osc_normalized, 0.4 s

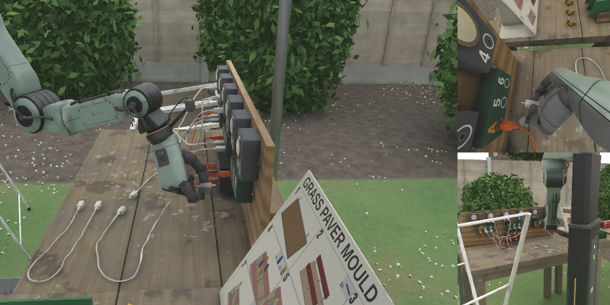R 465 -597 123, 74 -2 -67, -55 -59 -59, 1, tips 23 42 128, 24 71 132, 8 54 76, -13 52 67. Base. Camera -85 -1376 613, 58 72 -38, 79 -62 3

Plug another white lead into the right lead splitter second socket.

[0.096, -0.069, 0.003, 0.006, -0.013, -0.024, 1.00, 0.000, 0.000, 0.000, 0.000, 0.000, 0.000, 0.000, 0.000, 0.000, 0.000, 0.000, 0.000, 0.000, 0.000, 0.000]
